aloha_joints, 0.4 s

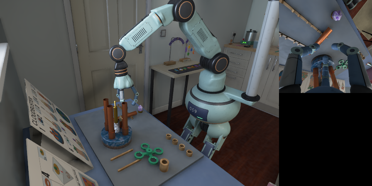R joints 17 32 88 14 61 -125, 499 -109 97, -7 21 -98, -17 96 22, 39, tips 0 -27 146, 23 14 147, -24 14 146. Torso joints 273. Base. Camera 896 515 509, -54 -72 -43, -80 60 1
[0.297, 0.557, 1.535, 0.253, 1.057, -2.187, 0.27, 0.000, -0.027, 0.146, 0.023, 0.014, 0.147, -0.024, 0.014, 0.146, 0.273, 0.000, 0.000, 0.000]

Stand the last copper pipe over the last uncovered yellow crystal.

[0.401, 0.601, 1.600, 0.489, 0.989, -2.236, 0.27, 0.000, -0.027, 0.146, 0.024, 0.014, 0.146, -0.023, 0.014, 0.146, 0.273, 0.000, 0.000, 0.000]
